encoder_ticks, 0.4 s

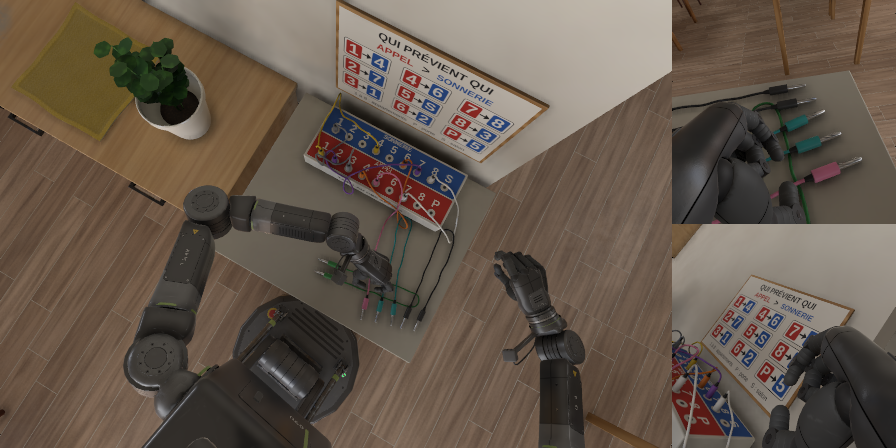R joints 98 46 -123 69 38 52 56, 611 -173 197, 33 72 -60, 25 55 80, 10, tips 17 29 106, 18 65 108, 6 43 74, -10 41 66, -21 39 60. L joints 64 34 -77 98 96 -55 -5, 385 -8 42, -42 -19 -89, -40 92 0, 11, tips 17 -28 107, 17 -65 108, 6 -44 74, -10 -40 66, -22 -39 60. Torso joints 272. Base. Camera 339 71 1050, 12 10 -99, 64 -77 0
3168,2571,645,2838,2475,2637,2682,10,17,29,106,18,65,108,6,43,74,-10,41,66,-21,39,60,2779,2430,1178,3169,3139,1421,1996,11,17,-28,107,17,-65,108,6,-44,74,-10,-40,66,-22,-39,60,272,0,0,2048

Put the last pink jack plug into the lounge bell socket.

3168,2571,645,2838,2475,2638,2681,11,17,29,106,17,65,108,6,43,74,-10,41,65,-22,39,59,2764,2420,1183,3137,3174,1407,1960,11,18,-28,107,17,-65,108,6,-44,75,-10,-40,66,-21,-39,60,272,0,0,2048
